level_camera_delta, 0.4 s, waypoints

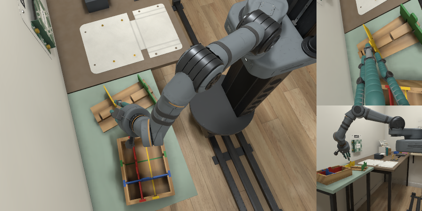R -165 901 351, -48 70 53, 74 1 67, 32. Base. Camera 1024, -1 93 37, 100 1 0

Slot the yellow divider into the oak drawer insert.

R492516518501520500500 B500500500
